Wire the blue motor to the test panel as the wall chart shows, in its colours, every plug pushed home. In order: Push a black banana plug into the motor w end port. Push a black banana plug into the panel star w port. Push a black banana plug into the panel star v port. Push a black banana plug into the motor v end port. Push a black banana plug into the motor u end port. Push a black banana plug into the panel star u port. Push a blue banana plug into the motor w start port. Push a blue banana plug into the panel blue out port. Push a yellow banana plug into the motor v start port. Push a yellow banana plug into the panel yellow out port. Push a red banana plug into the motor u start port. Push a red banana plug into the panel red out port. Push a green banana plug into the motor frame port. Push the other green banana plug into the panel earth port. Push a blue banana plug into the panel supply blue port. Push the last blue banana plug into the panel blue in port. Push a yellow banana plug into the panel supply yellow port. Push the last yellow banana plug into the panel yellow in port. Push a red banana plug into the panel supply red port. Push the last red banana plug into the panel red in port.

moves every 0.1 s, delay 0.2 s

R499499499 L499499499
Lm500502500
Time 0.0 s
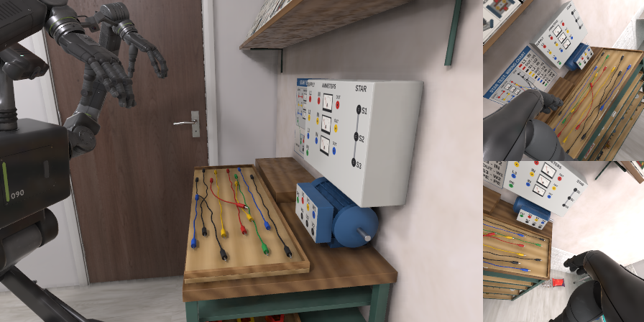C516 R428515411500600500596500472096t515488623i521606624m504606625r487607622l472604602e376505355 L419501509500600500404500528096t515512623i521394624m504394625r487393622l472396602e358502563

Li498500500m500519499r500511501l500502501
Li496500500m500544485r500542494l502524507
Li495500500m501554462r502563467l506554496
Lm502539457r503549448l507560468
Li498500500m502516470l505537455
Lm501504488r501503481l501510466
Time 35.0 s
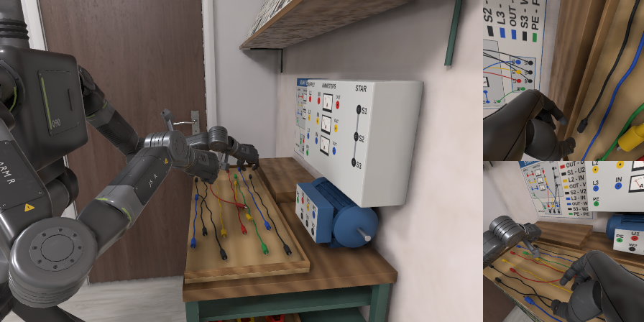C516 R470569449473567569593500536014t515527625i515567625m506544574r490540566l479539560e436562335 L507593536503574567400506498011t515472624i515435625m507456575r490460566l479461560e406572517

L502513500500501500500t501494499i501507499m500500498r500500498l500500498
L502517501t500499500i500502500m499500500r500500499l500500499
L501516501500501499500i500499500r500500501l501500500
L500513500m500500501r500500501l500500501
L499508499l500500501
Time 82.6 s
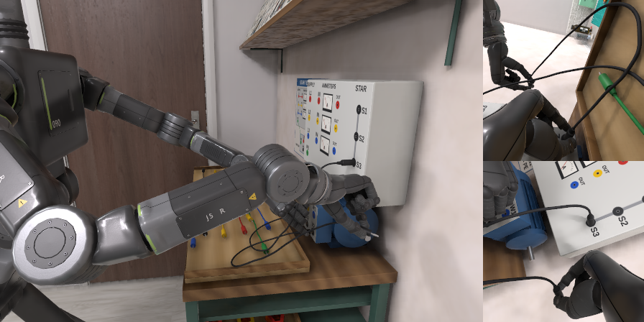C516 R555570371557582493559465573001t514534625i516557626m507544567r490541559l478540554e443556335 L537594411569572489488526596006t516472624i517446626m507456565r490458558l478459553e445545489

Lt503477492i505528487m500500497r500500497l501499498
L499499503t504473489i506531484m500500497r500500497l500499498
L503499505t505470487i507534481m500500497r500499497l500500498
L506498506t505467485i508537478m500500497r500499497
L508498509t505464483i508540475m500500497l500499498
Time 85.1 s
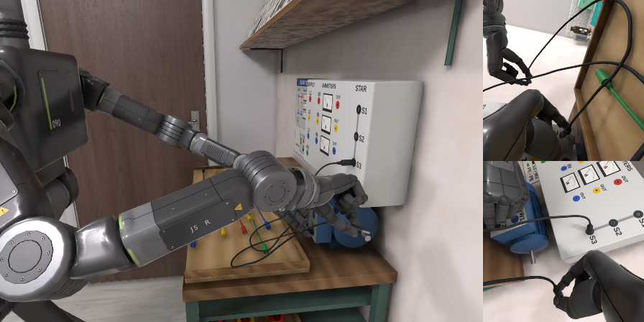C516 R549568372566575498547460579001t514534625i516557626m507544567r490541559l478540554e436558328 L538594412569572489489526596004t516468623i516442627m506455563r489457556l478458551e445544489

R478482510499493489500t502510497l500500499 L474488500t499504501i499488496m500503505r500502506l500501504e493505521
R481483511498493491500t502511497i501491497m500500499r500501499l500501499 L470490498500499500500t499501501i499497499m500500504r500501504e484524517
R485483511498493492500t502509497i501492497m500500498 L468489499502497499500t499498500i500504500m500499504r501503504l501502504
R487482511498493492500t502508498i501493498m500500499 L466487501504495497500t499497500m500499504r501502503
R488480514497492493500 L462480503506492494500m500499503r500501503l501501503
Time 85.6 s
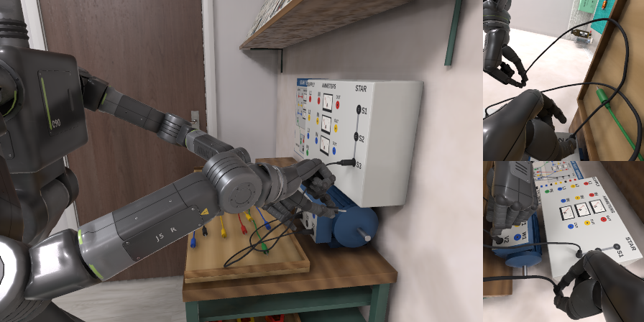C516 R539560376579562505529456585001t513535625i516557626m507544566r490542558l478541553e428560322 L525589412569572491487525596014t515473624i515433625m506456569r490460561l478460556e440549499

R489476516495491493500m500500501r500500501 L458473507508488492500m500500502
R492472517494489495500l501499501 L461465513510485491500m500500502r500499501l500500502
R495472518494489499500e517486501 L469460519510484491500r500499501
R498471519494489504500 L482456523511484491500r500499501
R501471519494489507500 L495456526511484491500r500499501
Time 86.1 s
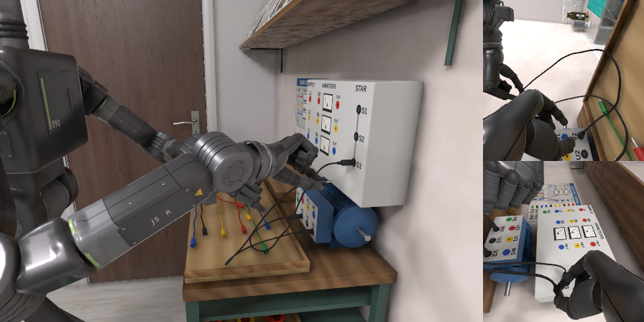C516 R535548384582555514510461592001t513535625i517558627m507544566r490542559l479540554e431555320 L507575417576563514470515594010t515471624i515435625m507456573r490460565l478461560e428563501

R506472518495490508500 L509457528511484491500
R509474518495490509500 L519461527511485491500
R512476516495490509500 L530466526511485491500
R515478514496490509500i501491497 L537472524511485491500
R516484511497491507500i501492498 L543480520511485491500
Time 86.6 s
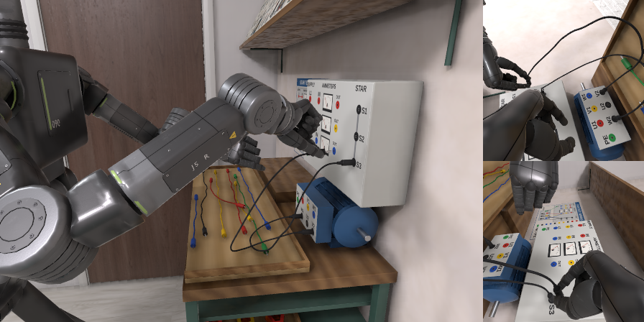C516 R538536393571567522498471596001t513535625i517558627m507544566r490542559l479540554e447543327 L513555432577546545447505585010t515471624i515435625m507456574r490460566l478461560e434558498

R516489509497493505500 L546486516511485491500
R515493506498496502500 L542493511510486491500
R515496504 L536497507510486491500
R512498503500499500500 L527499504508489492500
R508498502 L517500502506492495500
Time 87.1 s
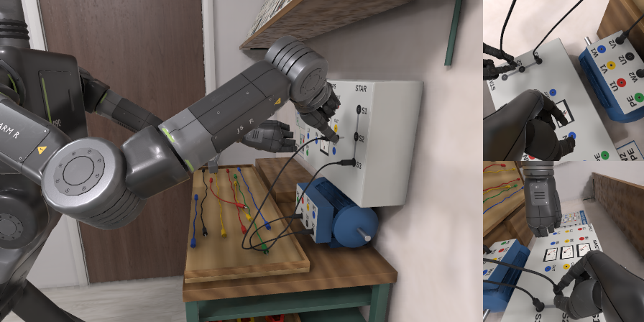C516 R547532397563573526490474596001t513535625i517558627m507544566r490542559l479540554e457534337 L534548441566525571427500568010t515471624i515435625m507456574r490460566l478461560e442550486

L508501502503496497500
R500498502
L499499501
hold
hold
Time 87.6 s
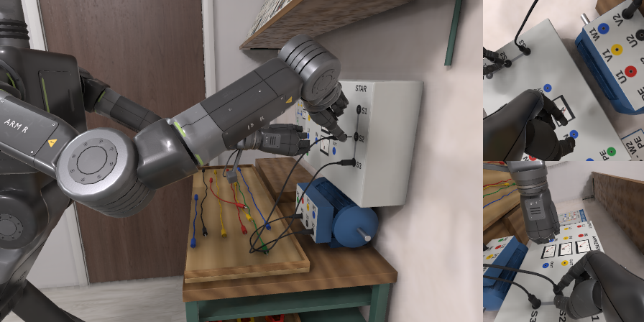C516 R549531397563573527490474596001t513535625i517558627m507544566r490542559l479540554e458532339 L539548441562517577422500563010t515471624i515435625m507456574r490460566l478461560e444548481

hold
hold
L499499501
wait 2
L499499501
hold
R500499500
R501498500500501500500
R503498501
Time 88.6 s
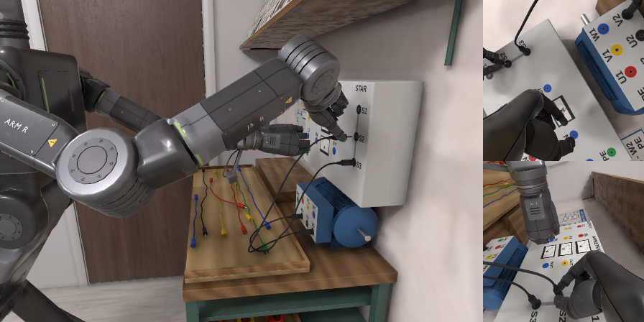C516 R549531397563573526490474596001t513535625i517558627m507544566r490542559l479540554e458532339 L539548441562517577422500563010t515471624i515435625m507456574r490460566l478461560e444548481

R504498501
R504499501
R504498502
R504498502
R504498502
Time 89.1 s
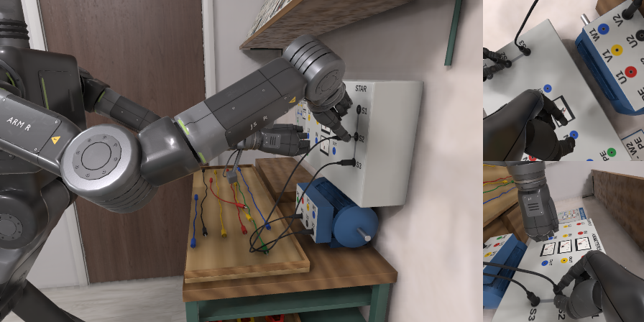C516 R552532397563573526491474596001t513535625i517558627m507544566r490542559l479540554e459531341 L539548441562517577422500563010t515471624i515435625m507456574r490460566l478461560e444548481

R504499501
Rt501510497i500491497
Rt501511496i501489496m500500499r499500499l500501499
Rt501512496i501488496m500500498r499500498l500501498
Rt501513496i502487496r500501497
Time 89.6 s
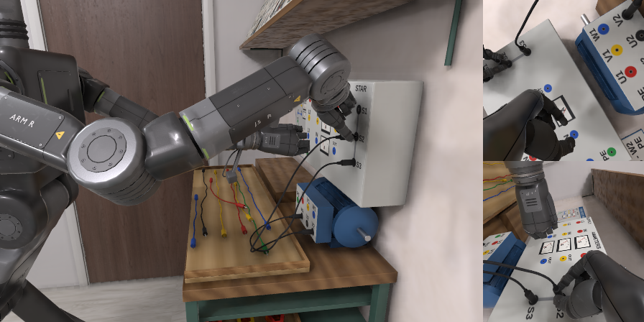C516 R553531397563573526490474596001t514535625i516557627m507544566r490542559l479540554e460530342 L539548441562517577422500563010t515471624i515435625m507456574r490460566l478461560e444548481

Rt501514495i502486495m500501498l500501498
hold
Rt502514496
Rt501507498i501493498
R499499501t500501500i500501500m500499501l500500501
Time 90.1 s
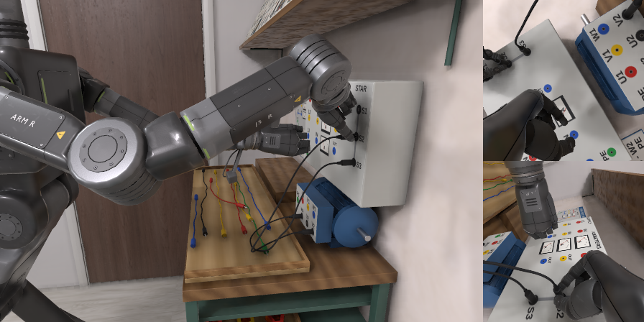C516 R553531397563573526490474596001t514535624i516557626m507545564r490543556l478542551e460530342 L539548441562517577422500563010t515471624i515435625m507456574r490460566l478461560e444548481

R497500501500500499500t500499500
R495502500500499498500t500499500i500502500
R495502500500498498500t500498500
R496501501500499498500t500498500i499502500
R497499501t501495500i499506499m500500502r500498503l500500501
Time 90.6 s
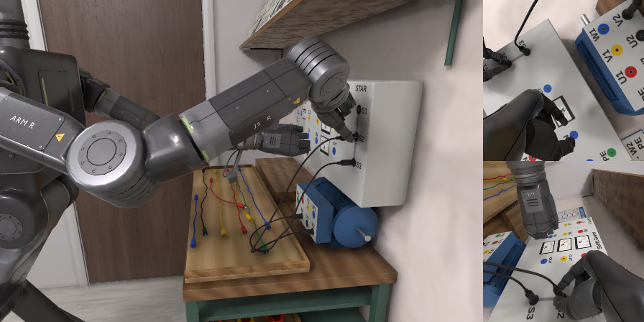C516 R553532397564572527489474596004t513533625i516559627m507544565r490543556l478542552e459531341 L539548441562517577422500563010t515471624i515435625m507456574r490460566l478461560e444548481

Rt501497500i499505499r500497504l501497503
Rt501507500i501492500m499499509r500498509l501497508
Rt501507500i501494500
Rt501507500i501492499
Rt501508498i502488497l500500501
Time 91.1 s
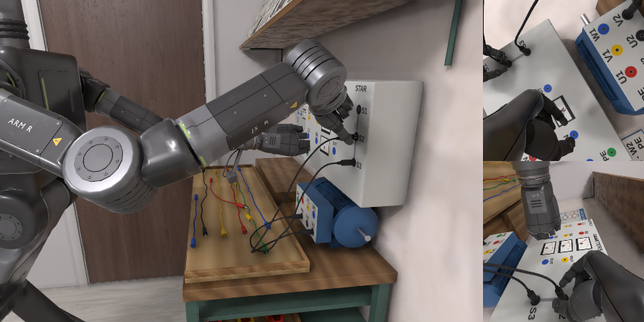C516 R552532397564572527489474596004t514533625i515560627m506543571r490540564l479539558e459532341 L539548441562517577422500563010t515471624i515435625m507456574r490460566l478461560e444548481

Rt503522491i505474490m500500498r500500498l500501498
Rt505535483i508462480m500500497r500500497l501500497
R500499501t506539479i509460475m500500497r500500497l501501497
R504498500i509459475m500500497r500500497l501501497
R507498499i509460476m500500497r500500497
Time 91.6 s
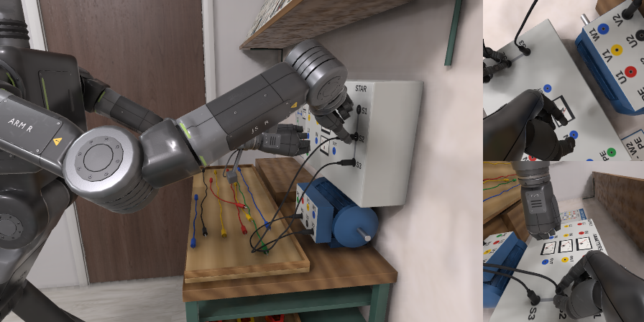C516 R552533397564572527489474596000t514535624i516556627m506543572r490540564l479539558e459532341 L539548441562517577422500563010t515471624i515435625m507456574r490460566l478461560e444548481

R509498498m501500497r500500497l500500498
R511499497m501500497r500500497l500500498
R513499497
R512499497t505536481i509458475m500500497r500501497l500501498
R510499498
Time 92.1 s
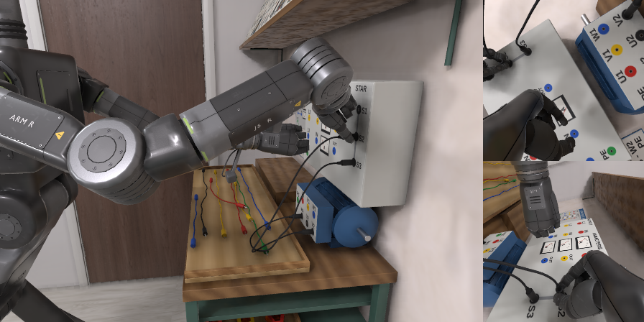C516 R554532397564572528488474596000t516537624i516558627m507544567r490540559l479540554e461529344 L538548441562517577422500563010t515471624i515435625m507456574r490460566l478461560e444548481

R506499499
R501500502m500501498r499501499l500501499
R498500503
hold
hold
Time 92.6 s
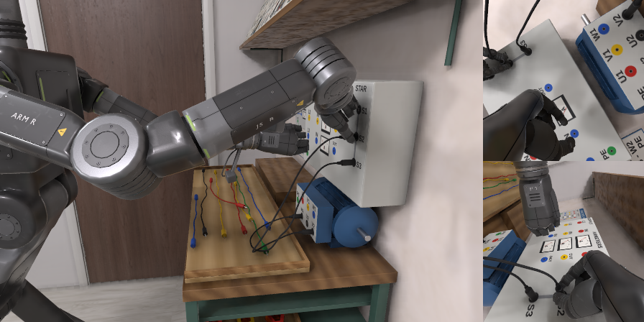C516 R554532397564572527488474596000t516538624i516558627m507544564r490542557l478542552e460530343 L539548441562517577422500563010t515471624i515435625m507456574r490460566l478461560e444548481

hold
Rt503528487i506466484r500501499 L494499504499499501500t500501500i499499500
R500498501t501510496i502488496r500501500 L490500507498498502500
R499498501t500499500i500501500r500499500 L483501512496496504500e497504509
R498496501i499502500r500499500 L477502517494494505500e495506512
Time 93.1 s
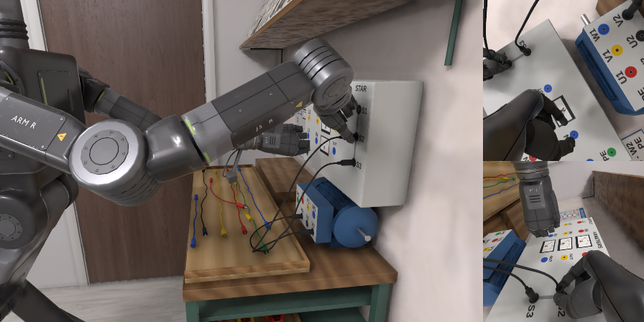C516 R554532397564572527488474596000t516537624i516558627m507545563r490542556l478542551e460530343 L538548442561518577422500562011t515471624i515435625m507456574r490460566l478461560e443549482

R493493499t500499500i499502500 L472503524494493506500e493509516
R487489498500502500500t500501500 L469505531494493507500
R480491499500506499500t500498499i500503499 L467506538494493508500
R475496502499511497500t499493500i499508499m500498503r500499504l500500502 L466507542495493508500
R469505505499515495500t499494500i499506499m500499507l501498505 L465509546495492509500
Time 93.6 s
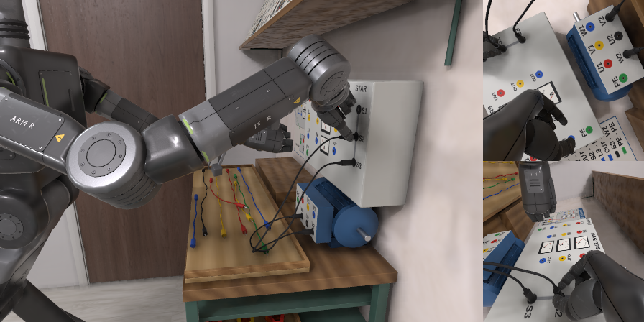C516 R552530397565572526490474596003t516535624i515560627m507545563r490542556l478542551e458532339 L525551453551532580416497555012t515472624i515434625m507456574r490460566l478461560e439554492

R464511510500517493500r500499507l500499503 L466510548495492509500
R460517514501517492500l501498504 L467510549495492508500
R456521518501517492500i500499499m499500502r500500504 L468511550495492508500e479506535
R455524520502517492500i500499500m499500502r500500502l501499503 L469511549495492508500
R456526521503518492500m500500502r500500502l500500502 L470511550496492508500
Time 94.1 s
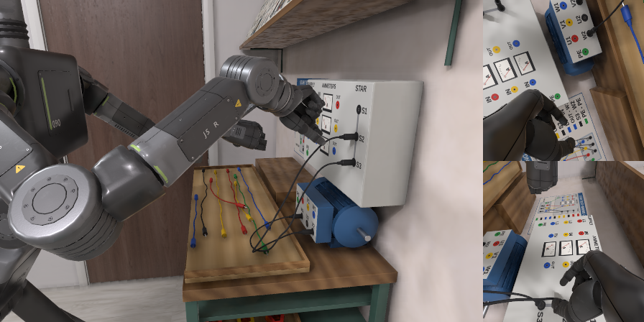C516 R535535399576564506514474596011t515529624i515567626m507543570r490540564l479540557e445546327 L508557475536545582411490545012t515472624i515434625m507456574r490460566l478461560e428560508

R457526521503519493500m500500502 L470512550496491507500
R458527520503520494500m500500502l500500501 L470513550495490506500
R460528520503520496500m500500502 L470513549495490505500
R461529520503520499500 L471513549495490503500
R462530521503520502500m500501501 L471514549496490501500
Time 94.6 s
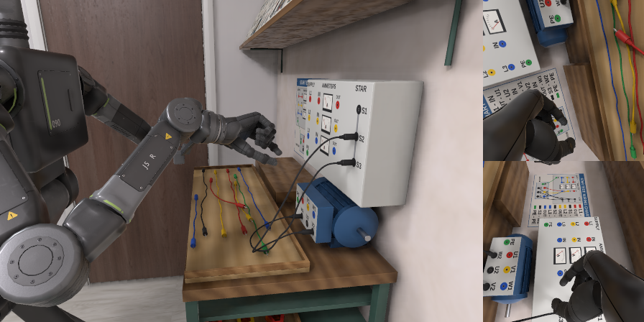C516 R514548408582555484539466586011t515528624i515566626m506543573r490540566l479539559e430570339 L492564500518555581407483533012t515472624i515434625m507456574r490460566l478461560e414562524

R462530521502520505500 L471515549496489499500
R463532520501519508500e482516541 L471515548496490497500
R465533520501518510500e496506529 L472516548496490496500
R467534519500518510500e496504530 L472517547496491495500
R469535518500518511500e488507537 L473519547496491494500
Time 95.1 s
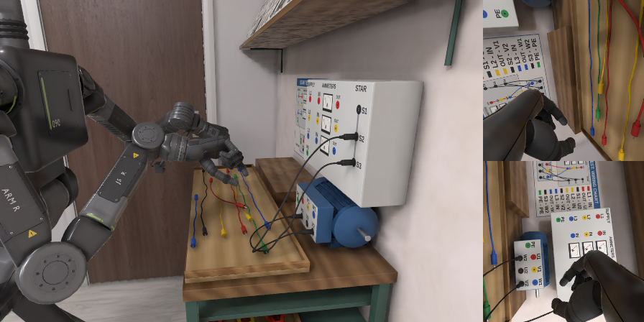C516 R495564417569562462567467567011t515528624i515566626m506544574r490540566l479539559e418582360 L477572524505562579403486518012t515472624i515434625m507456574r490460566l478461560e392560539

R471536517499517512500 L473520546496491493500
R473537516499516512500 L474521544496491493500
R479534513498516512500e495500530 L478521538496492493500e461476515
R485531510498517511500e509495523 L482520532495492493500
R493525506498516508500e516492517 L487520524495492494500
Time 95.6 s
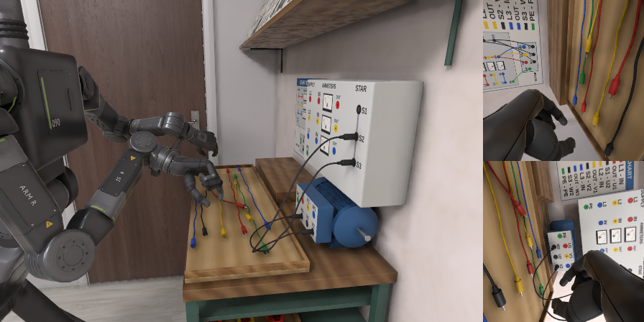C516 R479582426542572445588482544011t515528624i515566626m506544574r490540566l479539559e412584377 L463582548500567574400497503012t515472624i515434625m507456574r490460566l478461560e368549549

R497521503499513507500e514493514 L491520518495492495500
R499513501499509504500e511494508 L494516512496494497500
R500506500500504502500e508495504 L496512507497496498500
Re505497501 L498505503498498499500
hold
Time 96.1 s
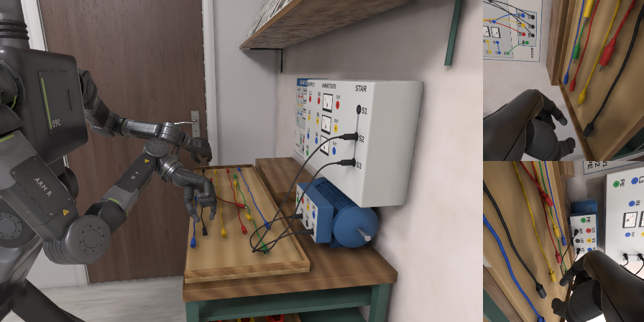C516 R474593428521574436597493523011t515528624i515566626m506544574r490540566l479539559e418581382 L457592558498573568401506491012t515472624i515434625m507456574r490460566l478461560e360548549

hold
hold
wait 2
R501500498 L502499498
hold
R501501498500501500500
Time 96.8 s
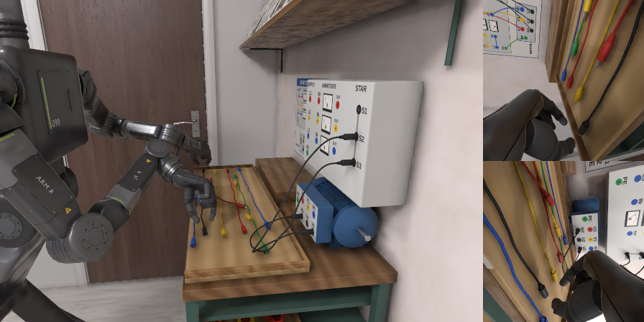C516 R475593428520574436597494523011t515528624i515566626m506544574r490540566l479539559e418581381 L457593558498574567401506489012t515472624i515434625m507456574r490460566l478461560e360548549

hold
hold
R500499499
R500501499 L500501499
R500507499500501500500e505498497 L500507498
R500514499e509497494 L500514498500501500500
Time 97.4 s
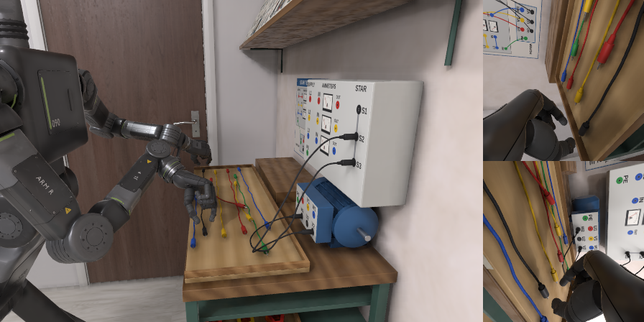C516 R475593428520574436597493523011t515528624i515566626m506544574r490540566l479539559e418581381 L457593558498574567401506489012t515472624i515434625m507456574r490460566l478461560e360549549

R501518498500502500500e509497494 L501517498
R501518498e504499497 L500517498
R501513499 L500512498
R500507499 L500507499
hold
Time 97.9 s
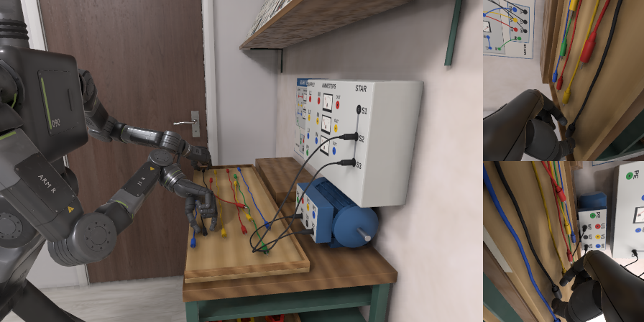C516 R475601427519574435598493520011t513529624i515566626m506544574r490540566l479539559e421580379 L457601558498574567401506490012t514472624i515434625m507456574r490460566l478461560e360552546

R500504498t503499501 L500503500t502500501
Ri500497499 Lt503500501i500502500
R501503498t503502501i501493500 Lt503496501i501505500
Rt504503501i501494500 Lt503495500i501506500
Ri501494500 Lt503494500i501506500
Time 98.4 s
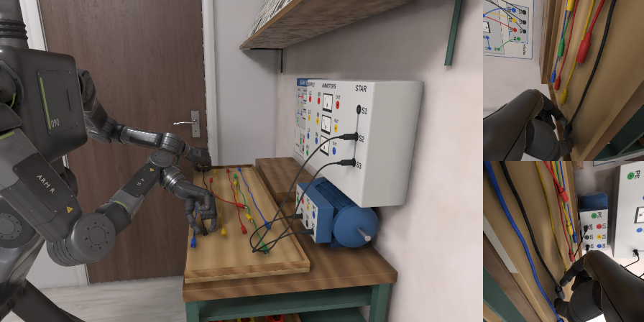C516 R474601428519574435598493520009t512530624i515564626m506544574r490540566l479539559e421580379 L457601557498574567401507490009t512470624i515436626m507456574r490460566l478461560e360553546

Rt503505500i501492499 Lt503494500i500506500
Rt503506500i501492499 Lt503494500i501507500
Rt503507500i501491499 L501503500500500501500t503493500i501508500
Rt503506500i501491499 L500503500t503495499i501506498
Rt503503499i501493498 Lt503491497i501509496m500501499r500500499l501500498
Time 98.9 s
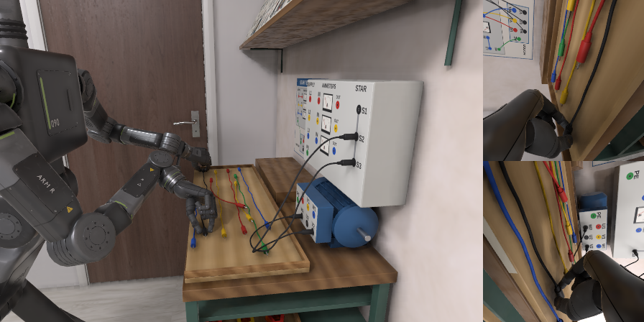C516 R475601428519574436598493520003t512534625i515560627m506544574r490540566l479539559e421580379 L457601557499574567401507491002t512466625i515442627m506456574r490460566l478461560e360553546

Rt503507498i501491497r500500499l500500499 Lt503488496i502513495m500500497r500500497
Rt504511496i503487495m500500497r500500497l500500497 Ll501500497
Rt504512496i503486495l501500497 Lm500500497r500500497
Ri502485495m500500497r500500497 Li502513496m500500497r500500497l501500497
Rt502511497m500500497r500500497l501501498
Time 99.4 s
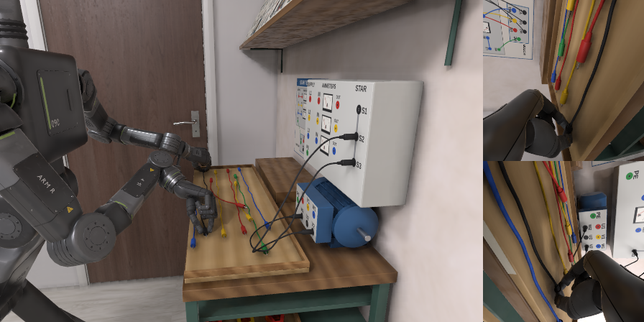C516 R475601427519574435598492520000t513536624i516559626m506544572r490540564l479539557e421580379 L457601558499574567401507491000t513464625i516442626m507456571r490460563l479461557e360553546

Rm500500497l501500498 Lt503488496m500500497r500500497l500500498
R500498499m500500497r500500497l500500498e505497501 L500497498m500500497l500500498
R500491501m500500497r500500497l500500498e512493501 L500490496m500500497r500499497l500500498
R500484503t502510497i502487496m500500497l500500498e518490502 L501483495t502489497i502512496m500500497l500499498
R500481504t502508498i501491497m500500497r500501498l500501498e511493506 L501480494t502492498i502509497m500500497r499499498
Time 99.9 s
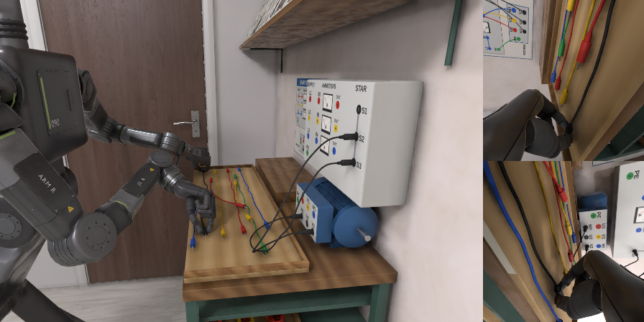C516 R474600428519574435598493521000t513535625i516557626m507544567r490540560l479540554e423579379 L457600557498574567401506490001t513465625i516442626m507456566r491460559l479461553e360552546

R499486502t502506499i501493498l500501499e503498508 L501485495t502494499i501507498m500500499r499498500l500499500
R499493501500501501500t502507498m500500501r500502500l500501501 Lt502493498m500500502r499499501
Rr500501501 L500498499r500500502l500500501
Rm500500502l500500502 Lt501492498m500500503l500500501
hold
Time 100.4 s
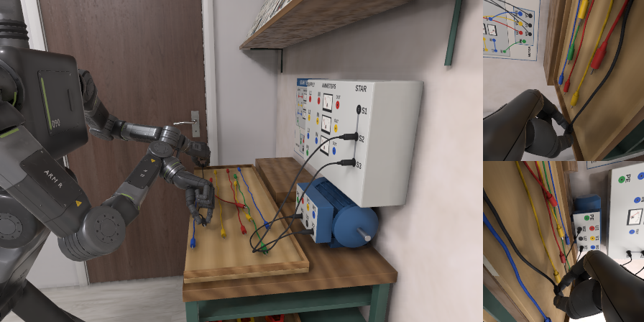C516 R474595429518574435598494520001t513535625i516557626m507544566r490541559l479541553e425578381 L457594556498574567401506490001t514465625i516442626m507456566r490458558l478459553e361550548

R500498498t501508498m500500501r500500501 L500497499500501500500r500500501l501500501
R500492498501498499500i501492498 L500492498500503501500
R500484498503496498500 L500485497499505503500
R500474497504494498500e500500494 L500476495498508505500
R501464493505493498500e499500494 L501468493498510507500
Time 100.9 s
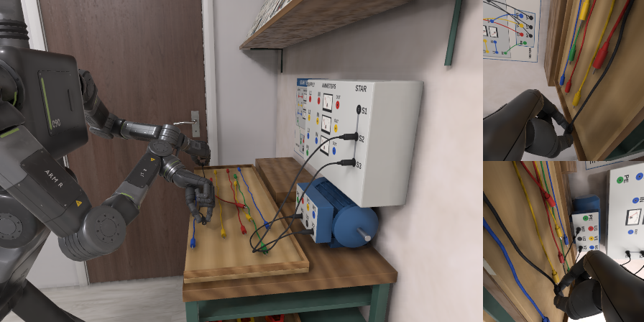C516 R474592429520575437597493522001t513535625i516557627m507544567r490541560l478541554e426578380 L457592555499574567400504494001t513465625i516442626m507456567r490458560l479460554e361547549

R502455488506492498500e500500493 L502463487497511509500
R504451481506491497500e503500491 L503460481496510510500m500500499
R508451473506491497500 L504458472495509510500t501491497i502509497r500500499
R513456464505492497500t501510497i502491497m500500499r499500499l501500499 L505460464495509510500t501490497i502510497l500500499
R518463456505492498500t501509497 L507461457494510510500t501491497i501509497m500500499
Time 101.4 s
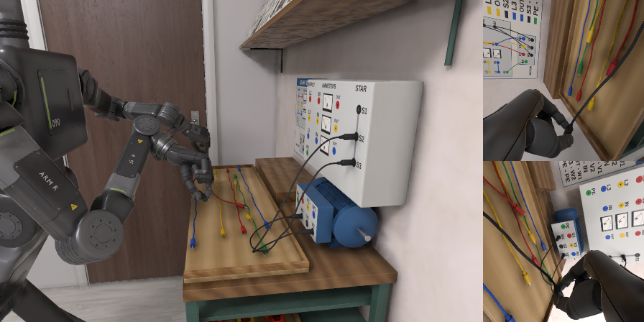C516 R476571423532580448593486535001t513535625i516557627m507544567r490541560l478541554e427578375 L458574548499578562401490511001t513465625i516442626m507456567r490458560l479460554e366531557

R523473450506492498500t501510497l500500499 L509465451494511509500t501490497i501509497r500499499
R528485448506491497500t501511497i501490496m500500499r500501499l500500499 L510471446494512507500t501489497i501511497m500500498r500499498l500499499
R531494447506491497500t501512497i501488496m500500498r500501498 L510477443494512504500t502487496i502512496l500499498
R534502449506491497500t502513496m500501497l500501498 L510482441494513502500m500499498r500499498
R538506452506492497500t502514495i502486495r500501498 L511486441494513500500t501491498i501508497
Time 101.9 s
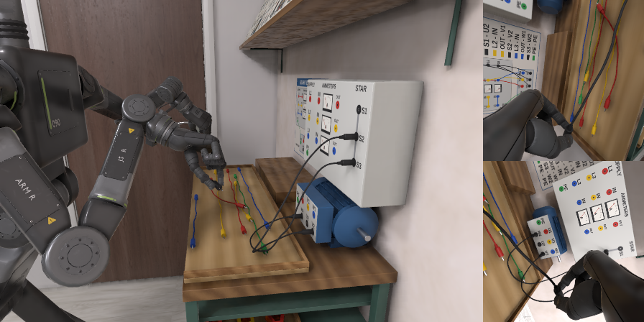C516 R489559400541583462586478547001t512535625i516557626m507544566r490542558l478541553e428576352 L463559523500584554407480532001t513465625i516443626m507456565r490458558l478459552e386540553

R541510456506492497500 L512491442495514498500t501493498i501507498m500500501r500500501l501500501
R545512459506491497500t502513496 L513494441495514497500t501492498r500501502
R549513464506491497500 L513498441496514496500m500501502l500501502
R553513469506492497500 L515500440496514495500l500501501
R555512476507492497500 L516503442497514494500
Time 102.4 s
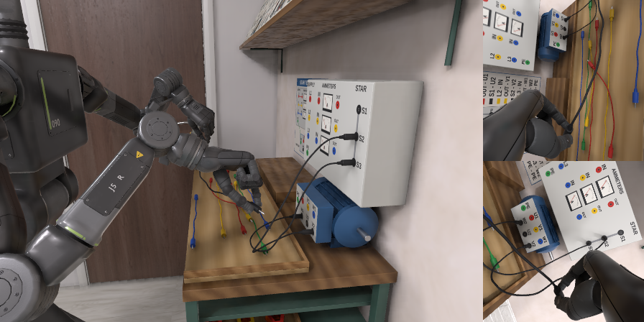C516 R511564379549584477577470556001t512535624i516557626m507545563r490543556l478542551e421571330 L470555494515588545417486554001t513465625i516442626m507455565r490458558l479459553e407549540

R555511481507491497500 L517506443497513494500
R552508487506491497500 L518509445497513494500t501491498i501509497
R548506492506492497500 L520511445497514494500t502490497i502510496
R541504497505493497500 L521513447498514493500t502489497i502511496m500500499r500500499l500499499
R532503500504495497500 L523515448498514493500t502487496i502512496m500500498r499499498
